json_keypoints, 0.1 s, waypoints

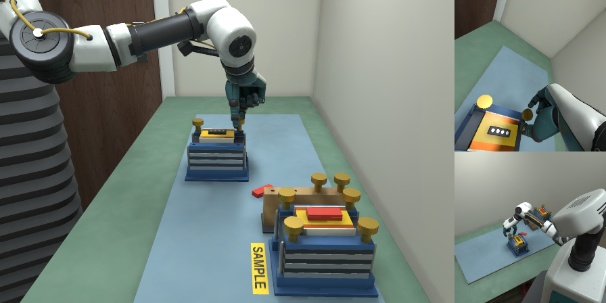R 493 -408 123, 0 0 -100, 71 70 0, 20, tips 15 22 124, 15 72 125, 6 43 74, -10 41 66, -22 39 60. Base. Camera 97 -1089 398, 43 80 -41, 88 -48 -1
{"arm": {"points": [492.5, -408.5, 242.9, 478.3, -422.3, 122.8, 507.0, -394.1, 122.9], "thumb": [15.4, 22.4, 124.4], "index": [15.1, 71.7, 125.5], "middle": [6.2, 43.5, 74.2], "ring": [-10.0, 40.5, 66.2], "little": [-21.7, 38.9, 59.9]}, "base": [0.0, 0.0, 0.000]}

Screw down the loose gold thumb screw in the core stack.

{"arm": {"points": [492.3, -408.0, 243.9, 480.6, -419.3, 123.9, 504.3, -396.1, 124.0], "thumb": [15.4, 26.8, 124.4], "index": [15.1, 67.3, 125.4], "middle": [6.2, 44.4, 74.2], "ring": [-9.9, 41.0, 66.0], "little": [-21.5, 38.9, 60.0]}, "base": [-0.1, -0.2, -0.001]}
